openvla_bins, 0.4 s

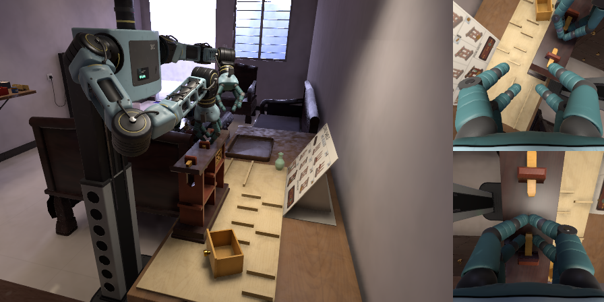R -63 -48 987, 2 80 60, 98 10 -17, 0, tips 19 -7 130, 19 7 130, -19 13 131, -19 -12 131. L 12 -177 1095, 7 98 -20, -98 3 -17, 55, tips 19 36 131, 19 -35 131, -19 -20 131, -19 19 131. Base. Camera 628, 3 -92 -39

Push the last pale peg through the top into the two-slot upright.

126 131 121 128 128 128 0 128 128 128 128 128 128 128 128 128 128 128 128 128 128 128 128 128 128 126 128 128 128 128 128 128 128 128 128 128 128 128 128 128 128
